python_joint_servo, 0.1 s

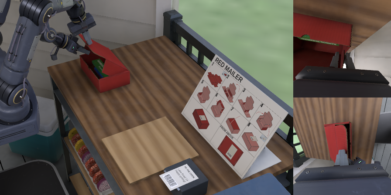R joints -28 30 11 95 -36 60 -36, 465 -4 1084, 28 0 -96, -96 -2 -28, 0. L joints -31 36 -15 132 -145 40 161, 487 117 962, 79 1 -61, -7 100 -7, 20. Torso joints 548. Base. Camera -73 -1542 2043, 37 69 -62, 88 -47 1
right.servo_j([-0.496, 0.518, 0.196, 1.651, -0.630, 1.055, -0.635])
right.gripper.move(0.000)
left.servo_j([-0.545, 0.634, -0.262, 2.309, -2.530, 0.696, 2.810])
left.gripper.move(0.020)
torso.move(0.548)
base.move(0.000, 0.000, 0.000)

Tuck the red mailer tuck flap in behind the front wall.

right.servo_j([-0.496, 0.517, 0.196, 1.653, -0.630, 1.054, -0.635])
left.servo_j([-0.539, 0.602, -0.242, 2.334, -2.510, 0.705, 2.773])
